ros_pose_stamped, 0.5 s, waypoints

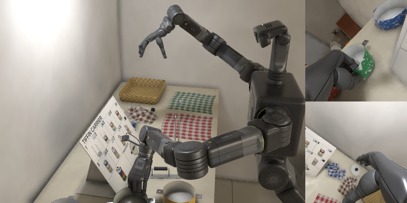R 538 -253 456, 0 0 -100, 100 0 0, 96, tips 15 -12 123, 21 106 124, 4 106 125, -13 107 122, -28 104 102. L 499 279 81, 0 0 -100, -21 -98 0, 0, tips 16 -38 124, 24 -52 125, 2 -50 126, -13 -56 121, -28 -67 109. Base. Camera 243 1237 954, 18 -88 -44, -98 -20 0
right_pose: {position: {x: 0.5379, y: -0.2527, z: 0.4557}, orientation: {x: -0.707, y: -0.707, z: 0.000, w: 0.000}}
right_gripper: {position: 0.0960}
right_thumb: {thumb_x: 0.0149, thumb_y: -0.0120, thumb_z: 0.1231}
right_index: {index_x: 0.0211, index_y: 0.1056, index_z: 0.1242}
right_middle: {middle_x: 0.0039, middle_y: 0.1063, middle_z: 0.1253}
right_ring: {ring_x: -0.0126, ring_y: 0.1067, ring_z: 0.1216}
right_little: {little_x: -0.0282, little_y: 0.1044, little_z: 0.1022}
left_pose: {position: {x: 0.4990, y: 0.2785, z: 0.0811}, orientation: {x: 0.994, y: -0.106, z: -0.001, w: 0.002}}
left_gripper: {position: 0.0000}
left_thumb: {thumb_x: 0.0165, thumb_y: -0.0384, thumb_z: 0.1236}
left_index: {index_x: 0.0237, index_y: -0.0518, index_z: 0.1251}
left_middle: {middle_x: 0.0019, middle_y: -0.0505, middle_z: 0.1255}
left_ring: {ring_x: -0.0125, ring_y: -0.0562, ring_z: 0.1206}
left_little: {little_x: -0.0277, little_y: -0.0670, little_z: 0.1092}
base: {forward: 0.0000, left: 0.0000, turn_left: 0.000}

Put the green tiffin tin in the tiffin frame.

right_pose: {position: {x: 0.5380, y: -0.2529, z: 0.4556}, orientation: {x: -0.707, y: -0.707, z: 0.000, w: 0.000}}
left_pose: {position: {x: 0.4984, y: 0.2790, z: 0.1368}, orientation: {x: 0.994, y: -0.105, z: -0.002, w: 0.001}}
left_gripper: {position: 0.0002}
left_thumb: {thumb_x: 0.0195, thumb_y: -0.0744, thumb_z: 0.1036}
left_index: {index_x: 0.0187, index_y: -0.0298, index_z: 0.1132}
left_middle: {middle_x: 0.0049, middle_y: -0.0375, middle_z: 0.1176}
left_ring: {ring_x: -0.0115, ring_y: -0.0532, ring_z: 0.1196}
left_little: {little_x: -0.0277, little_y: -0.0626, little_z: 0.1092}
base: {forward: 0.0000, left: -0.0002, turn_left: 0.000}
